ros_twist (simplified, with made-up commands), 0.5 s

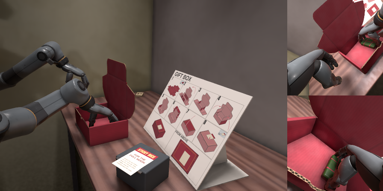R 669 -64 22, 1 0 -100, 100 -2 1, 82, tips 17 -5 124, 28 95 126, 6 93 125, -17 92 121. L 629 171 144, 0 0 -100, -96 27 0, 32, tips 17 -23 123, 26 -70 125, 6 -71 124, -15 -71 121. Base. Camera 402 -856 429, 49 82 -29, 86 -51 2

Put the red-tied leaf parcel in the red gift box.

right_twist: {linear: {x: 0.000, y: 0.000, z: 0.000}, angular: {x: 0.00, y: 0.00, z: 0.00}}
right_gripper: {position: 0.088}
right_thumb: {thumb_x: 0.000, thumb_y: -0.005, thumb_z: -0.001}
right_index: {index_x: 0.000, index_y: 0.004, index_z: 0.000}
right_middle: {middle_x: 0.000, middle_y: 0.005, middle_z: 0.000}
right_ring: {ring_x: 0.000, ring_y: 0.005, ring_z: 0.000}
left_twist: {linear: {x: 0.000, y: 0.000, z: 0.000}, angular: {x: 0.00, y: 0.00, z: 0.00}}
left_gripper: {position: 0.032}
left_thumb: {thumb_x: 0.000, thumb_y: 0.000, thumb_z: 0.000}
left_index: {index_x: 0.000, index_y: 0.000, index_z: 0.000}
left_middle: {middle_x: 0.000, middle_y: 0.000, middle_z: 0.000}
left_ring: {ring_x: 0.000, ring_y: 0.000, ring_z: 0.000}
cmd_vel: {linear: {x: 0.000, y: 0.000}, angular: {z: 0.000}}
